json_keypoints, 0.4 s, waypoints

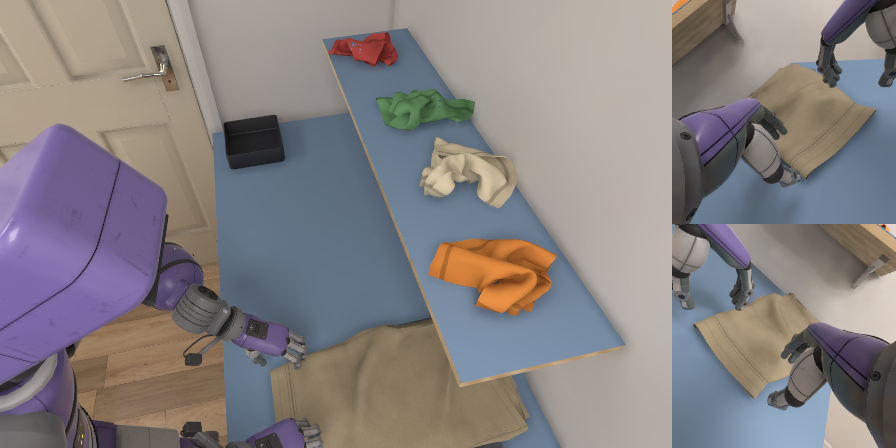R 325 -34 830, 13 5 -99, 94 30 14, 59, tips 15 10 124, 21 84 125, 4 84 125, -13 85 121. L 330 130 831, 13 -4 -99, -94 31 -14, 60, tips 15 -9 124, 21 -84 126, 4 -84 125, -12 -85 122. Base. Camera 384 -259 1700, 13 64 -76, 97 -23 -3
{"right": {"points": [308.6, -39.6, 948.7, 287.1, -46.1, 824.4, 362.0, -22.3, 835.5], "thumb": [14.7, 9.8, 124.5], "index": [21.2, 84.0, 125.1], "middle": [4.2, 84.3, 125.2], "ring": [-12.6, 84.8, 121.3]}, "left": {"points": [313.4, 134.8, 949.4, 291.9, 142.0, 825.0, 367.1, 117.1, 836.3], "thumb": [14.7, -9.2, 124.3], "index": [21.2, -84.1, 125.6], "middle": [3.9, -84.2, 125.1], "ring": [-12.2, -84.8, 121.9]}, "base": [0.0, 0.0, 0.000]}

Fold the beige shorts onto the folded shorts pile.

{"right": {"points": [309.2, -39.7, 948.8, 287.4, -46.2, 824.4, 362.6, -22.3, 835.5], "thumb": [14.8, 10.2, 124.4], "index": [21.1, 83.4, 125.1], "middle": [4.3, 83.7, 125.2], "ring": [-12.5, 84.9, 121.3]}, "left": {"points": [312.4, 132.9, 942.0, 294.3, 138.7, 818.4, 360.6, 116.7, 827.8], "thumb": [14.7, -14.2, 124.3], "index": [21.2, -80.2, 125.6], "middle": [3.9, -79.2, 125.1], "ring": [-12.2, -79.8, 121.9]}}
